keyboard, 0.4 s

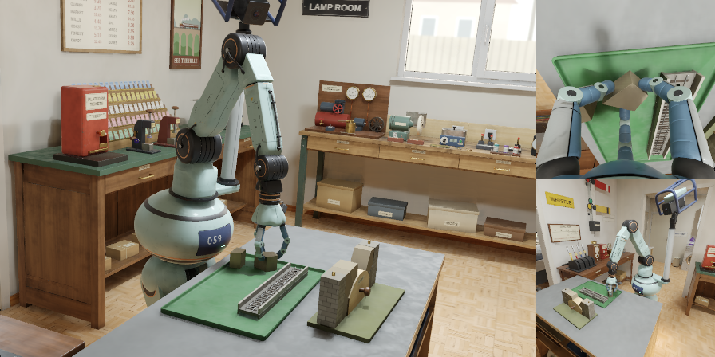R 33 566 1526, 2 100 -4, 53 -4 -85, 42, tips 0 -26 146, 27 14 147, -27 14 147. Base. Camera 615, 1 22 98, 100 -6 0

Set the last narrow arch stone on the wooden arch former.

> x20 thumb 0 8 -3 index -10 -5 -5 middle 11 -5 -4
